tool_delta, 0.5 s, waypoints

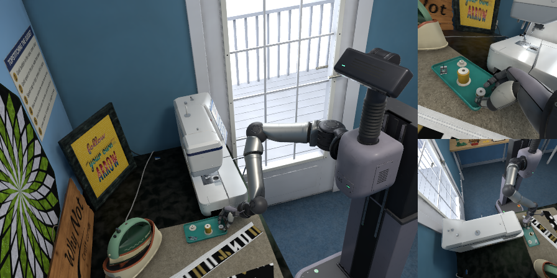R -59 1095 960, -53 80 -28, -47 0 88, 15, tips 13 20 104, 13 59 105, 5 37 63, -9 33 55. Base. Camera 1127, -6 57 82, 99 10 0

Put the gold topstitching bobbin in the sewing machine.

R501500504500500500495t500504500i500496500m501500500r500500500 B500500500
